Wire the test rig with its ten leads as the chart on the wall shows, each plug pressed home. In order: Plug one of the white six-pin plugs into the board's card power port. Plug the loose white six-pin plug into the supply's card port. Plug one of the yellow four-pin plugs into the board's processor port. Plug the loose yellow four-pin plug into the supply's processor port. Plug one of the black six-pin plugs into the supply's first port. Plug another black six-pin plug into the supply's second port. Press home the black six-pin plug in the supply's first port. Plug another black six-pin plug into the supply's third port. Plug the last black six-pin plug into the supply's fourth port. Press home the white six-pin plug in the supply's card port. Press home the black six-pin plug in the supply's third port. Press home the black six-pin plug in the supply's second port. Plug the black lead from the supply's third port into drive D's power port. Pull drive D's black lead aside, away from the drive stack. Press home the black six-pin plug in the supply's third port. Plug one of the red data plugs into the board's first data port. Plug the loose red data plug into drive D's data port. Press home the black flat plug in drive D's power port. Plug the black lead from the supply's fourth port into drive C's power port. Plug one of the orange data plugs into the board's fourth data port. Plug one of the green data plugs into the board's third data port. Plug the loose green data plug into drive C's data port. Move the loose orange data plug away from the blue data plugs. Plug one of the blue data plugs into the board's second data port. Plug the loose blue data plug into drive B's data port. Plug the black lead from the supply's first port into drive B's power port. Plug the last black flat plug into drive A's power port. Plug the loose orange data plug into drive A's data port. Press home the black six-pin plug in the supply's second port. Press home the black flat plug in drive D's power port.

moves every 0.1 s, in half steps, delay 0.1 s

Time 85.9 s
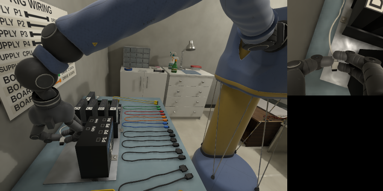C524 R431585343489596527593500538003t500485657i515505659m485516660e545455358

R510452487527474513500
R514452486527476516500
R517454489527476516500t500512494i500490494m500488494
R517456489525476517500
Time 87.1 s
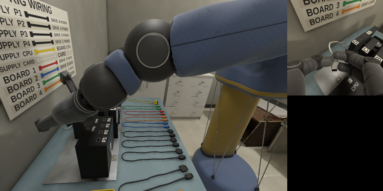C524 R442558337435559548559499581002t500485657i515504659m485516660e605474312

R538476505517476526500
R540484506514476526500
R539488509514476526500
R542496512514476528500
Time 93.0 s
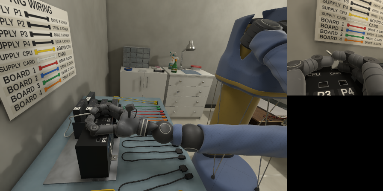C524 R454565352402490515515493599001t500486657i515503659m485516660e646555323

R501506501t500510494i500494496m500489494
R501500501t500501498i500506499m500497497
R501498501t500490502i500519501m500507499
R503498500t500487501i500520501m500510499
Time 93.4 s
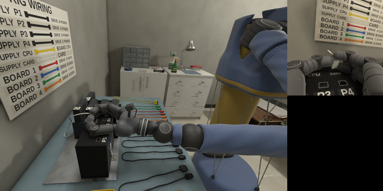C524 R454565352402491515515493599004t500485657i515506658m485517660e646555323

R513496499t500486502i500520502m500510500
R525494500t500490501i500510501m500509501
R534486500t500493501i500504501m500507501
R538478499e528492495
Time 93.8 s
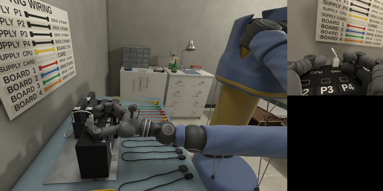C524 R457565351402490515516493599035t500469659i515527660m485527660e648555323

R545466495t500501500i500499500m500501500e537482489
R547456496t500504500m500498500e540478489
R531468498m500497500
R511486500
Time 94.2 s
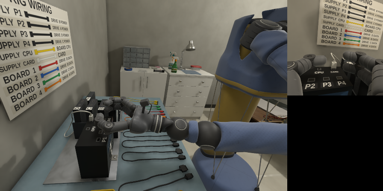C524 R466557350402489515515493599035t500470659i515527660m485529660e657551320

Rt500501499
hold
hold
R503496503t500493508i500508507m500507507
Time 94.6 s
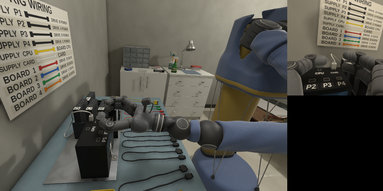C524 R466557350402489515516493599033t500472658i515526660m485527660e658550320

Rt500474518i500527517m500527517
Rt500457519i500549518m500548518
Rt500452510i500553509m500552509
hold
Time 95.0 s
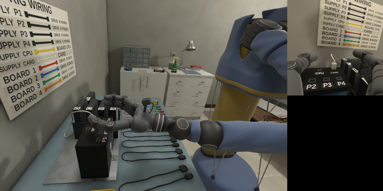C524 R466557350402489515516493599106t500437679i515565680m485565680e658550320

Rt500479497m500517498
Ri500504499
hold
R501496501500502497500t500504500i500496500m500496500
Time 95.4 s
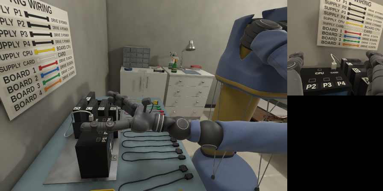C524 R466557350402489515516493599152t500408677i515590678m485591678e658550320

R500492500497506486500t500512500i500489500m500488500
R500486500496512473500t500511500i500489500
R500482497495514466500t500509499i500490499m500490499
R500484497493514465500t500507499i500490499m500490499e472370452
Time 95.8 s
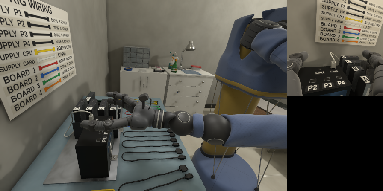C524 R466556349402502521520492598136t500420677i515578679m485579679e658541316

R497484497492516463500t500506500i500490500m500489500
R497484497492516463500t500506500i500489500m500488500
R497484497492516463500t500507500i500488500m500488500
R497482500492516463500t500507500i500489500m500488500
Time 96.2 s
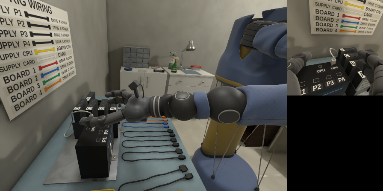C524 R465555349409528530529491595114t500428677i515565678m485565678e652514307

R499482499489516463500t500508500i500489500m500488500
R497484500488516464500t500508500i500488500m500488500
R496484499488516464500t500509500i500488500m500488500e419378506
R496486499488514464500t500509500i500488500m500488500e414380514
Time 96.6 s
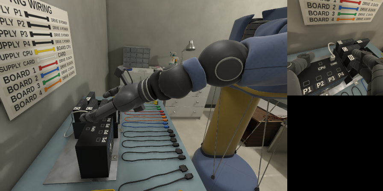C524 R465553348423552537538489592090t500438677i515551678m485550678e640487304

R494484500488514464500t500509500i500488500m500488500e408386523
R496486501488516464500t500509500i500488500m500488500e403398530
R494484500486516466500t500511500i500488500m500488500e401400538
R494486500486516466500t500512500i500489500m500490500
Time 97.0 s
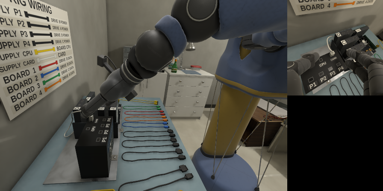C524 R464551348444573540545486588064t500449677i515536678m485536678e623463308

R496486501485518467500t500512500i500494500m500495500
R494488503485518467500t500512500i500496500m500496500
R494488503483518469500t500513500m500498500
R493488504485520470500t500504499i500495499m500495499
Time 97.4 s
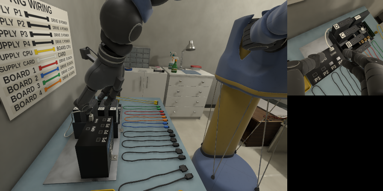C524 R463550347468587537552484584041t500465677i515528678m485528678e603443319

R494490503483520472500t500503500i500499500m500499500
R493492504483522472500t500503500
R493492504482524473500t500503500m500502500
R493494507481524474500i500501500
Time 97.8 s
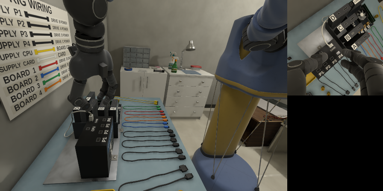C524 R462548347492595529561481577033t500470677i515526678m485526678e581428337

R494494506482526476500m500501500
R494494506480528477500
R493496507482528479500
R494498508482530481500
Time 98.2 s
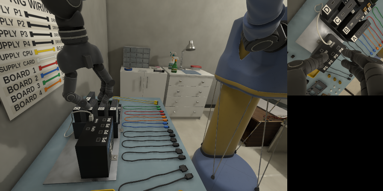C524 R460548347514598516572479566033t500471677i515527678m485527678e559420360

R494498508482532484500
R497498508483532486500
R496500510485534487500
R496502510486534491500
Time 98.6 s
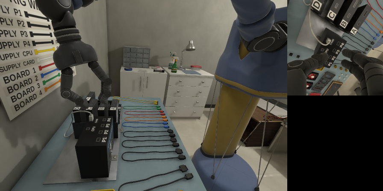C524 R459548348527596499583477551033t500471677i515527678m485527678e544418383

R494502511489536494500
R496502513490536496500
R496502513492538497500
R496502513496538499500
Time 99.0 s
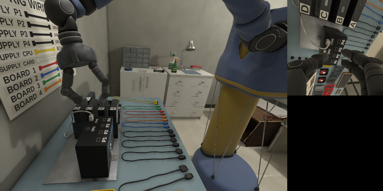C524 R457549350529594484593477528033t500471677i515527678m485527678e538417398

R497504511497538500500
R497506511496538501500
R496504513496538501500e494506506
R496502513497538500500e497512483
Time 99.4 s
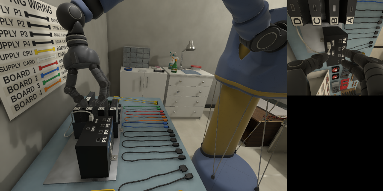C524 R456551352523594473597477501033t500471677i515527678m485527678e537413405

R496504513497538500500e500514475
R496506513497538500500e500510483
R496506513497538500500e502510482
R497502511496534501500e500506486
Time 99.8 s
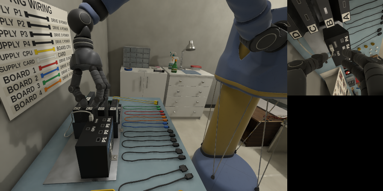C524 R454553354514593466593476474033t500471677i515527678m485527678e540411400

R500500508499520501500
R501496504499508501500
hold
hold
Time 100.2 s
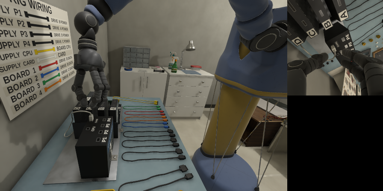C524 R454553355509593463589477462033t500471677i515527678m485527678e542410398

hold
hold
hold
R504496501
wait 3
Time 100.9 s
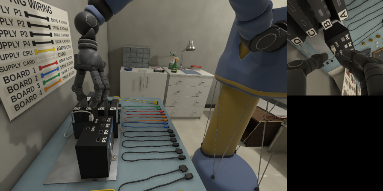C524 R454553354509593463589477462033t500471677i515527678m485527678e542409398

R501514496t500501500i500499500
R500534492501500499500t500506498i500495499m500496499
R499540490t500503500i500496500m500497500
R499532490t500505499i500496499m500496499
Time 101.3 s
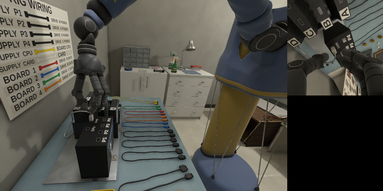C524 R454558353509593464589476462028t500474676i515524678m485526677e540412397

R500522492t500511497i500491498m500491498
R501516496t500501500i500499500m500499500
R501508499t500506498i500494498m500495499
Rt500495502i500504501m500503501
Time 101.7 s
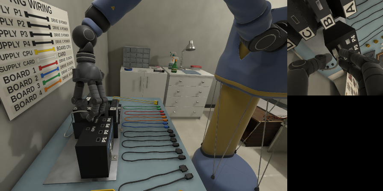C524 R453564351509593464589476462017t500480675i515519677m485520677e538417395

Rm500502501
hold
Rt500502501i500498501m500498501
Rm500496501
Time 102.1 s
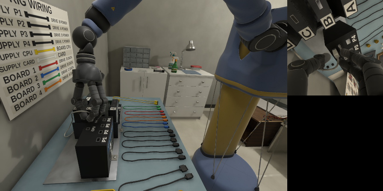C524 R453564351509593464589476462022t500477676i515522678m485522678e538417395

Rt500504500i500496500
Rt500505500i500495500m500495500
Rt500505500i500495500m500494500
Rt500505500i500495500m500494500
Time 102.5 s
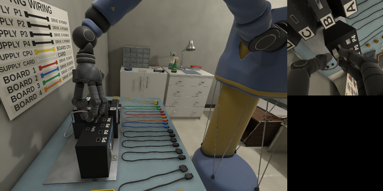C524 R453564351509593464589476462012t500482676i515517678m485517678e538417395

Rt500505500i500495500m500494500
Rt500505500i500495500m500494500
Rt500501500i500499500m500497500
Rt500505497i500495497m500496497
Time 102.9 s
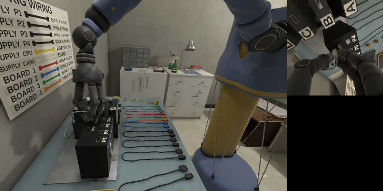C524 R453564351509593464589476462002t500487677i515514679m485510679e538417395

Rt500511494i500490495m500493496
Rt500515492i500486494m500490495
Rt500514494
hold
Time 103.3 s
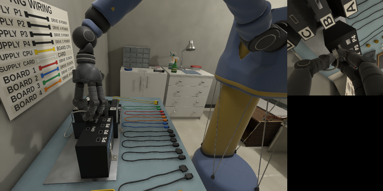C524 R453564351509593464589476462000t500490675i515513678m485503675e538417395

Rt500512495i500485494
hold
hold
R501490501
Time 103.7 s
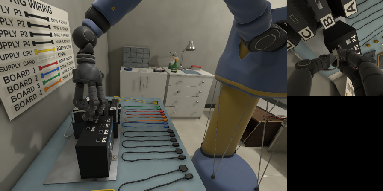C524 R453564351509593464589476462000t500490675i515514678m485502675e538417395

R501480501
R497460503
R486448505
R453460509
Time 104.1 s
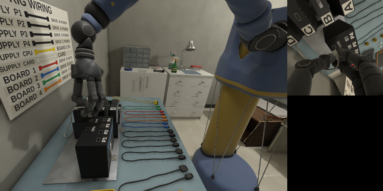C524 R452559351509593464589476462000t500490675i515514678m485502675e539415396

R421480516499500499500
R405494531
R410498548e438588557
R438498574e456576535
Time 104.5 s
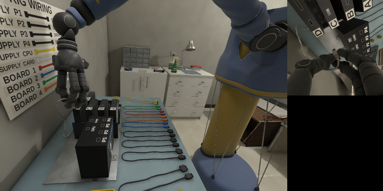C524 R435555355510593464589475462000t500490675i515514678m485502675e531423405

R469494594e469558522
R486492606e474546522
R490496610e471550528
R492500612e471550536
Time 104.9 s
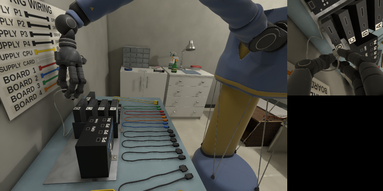C524 R427554375509593464589476462000t500490675i515514678m485502675e526431409

R492502609i500484493e470546549
R497510600500500497500
R500520586499500496500
R504536555
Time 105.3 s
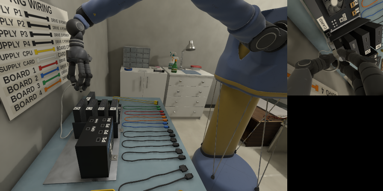C524 R425556398510592463589475461000t500490675i515514678m485502675e522436416

R504550521
R503554500
R503548492
R504528496
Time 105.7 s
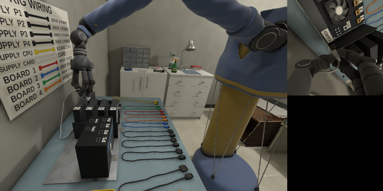C524 R425567402511592463589474462000t500490675i515514678m485502675e519443420

hold
hold
hold
hold
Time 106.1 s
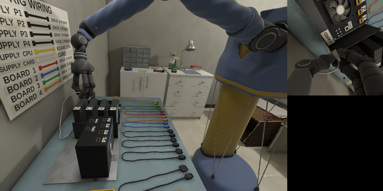C524 R425569401511592463589474462000t500490675i515514678m485502675e519445419

R501504501501498499500
R503508500503496497500
R503508500503496497500
R504504501
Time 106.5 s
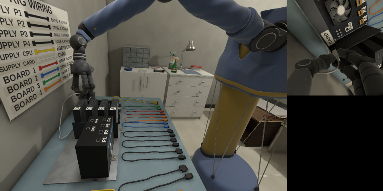C524 R425571401513593464589473463000t500490675i515514678m485502675e518446420

R504502501
R503502503
R503504503
R503504500
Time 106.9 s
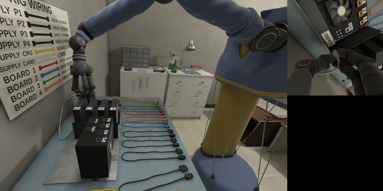C524 R425572401514593465589473463000t500490675i515514678m485502675e518448420

R503506500
R503508503t500510496i500483493
hold
hold
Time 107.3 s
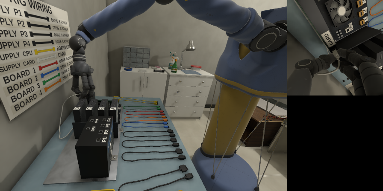C524 R425572401514593465589473463000t500491675i515514678m485502675e517448421

R503506500t500513494i500480491m500493497
R504508499t500518491i500476489m500489495
R504510501
R503510503t500518491i500475489
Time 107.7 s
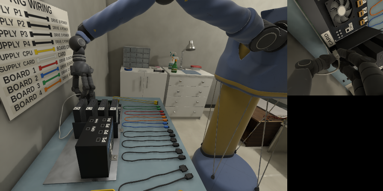C524 R425572401514593465589473463000t500491675i515514678m485501674e517448421

hold
R501510501m500490495
R501512499i500475488
R503510500
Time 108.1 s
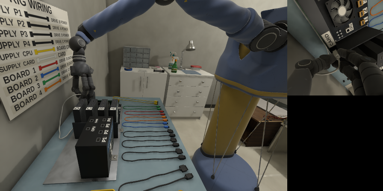C524 R425573401514593465589473463000t500492674i515514678m485501674e517449421

hold
hold
R504502501t500513494i500481492m500492496
R504496501t500504498i500493498m500497499
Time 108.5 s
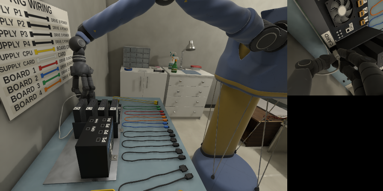C524 R425573401514593465589473463000t500492674i515514678m485501674e517449421

Rt500499500i500501500m500501500
R504496501t500498500i500502500m500502500
R504492501t500497500i500503500m500503500
R504486501t500496500i500503500m500504500
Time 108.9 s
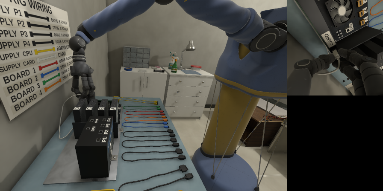C524 R425573401514593465589473463000t500489675i515516678m485503675e518448420

R504482501t500491501i500507500m500514502
R506482503t500491502i500505500m500514503
R506486503i500502500m500512503
R504486501
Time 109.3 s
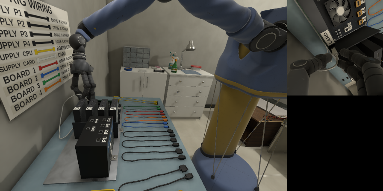C524 R426570401513593465589473463016t500480676i515522678m485516677e518446420

Rm500504501
R503494503t500499500
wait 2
Rt500505500i500495500m500496500
Rm500495500
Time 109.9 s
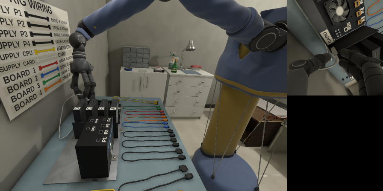C524 R426569401514593465589473463021t500478677i515522678m485521678e518445420

Rt500505500i500494500m500495500
Rt500505500i500494500m500495500
Rt500505500i500494500m500495500
Rt500505500i500494500m500495500
